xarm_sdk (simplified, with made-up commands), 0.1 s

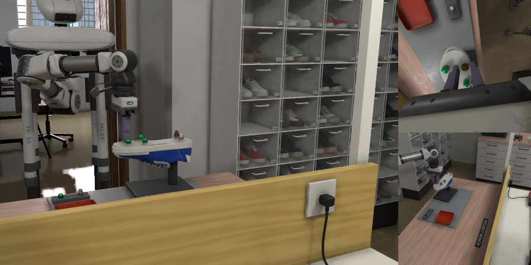R 798 160 188, 0 -1 -100, -99 -16 0, 26. Camera 2117 -28 479, -93 30 -21, 30 95 1
arm.set_servo_cartesian([797.7, 160.3, 188.3, -179.9, -0.3, -81.0])
arm.set_gripper_position(197)

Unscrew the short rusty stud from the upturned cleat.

arm.set_servo_cartesian([797.7, 160.3, 188.4, -179.9, -0.3, -80.6])
arm.set_gripper_position(0)
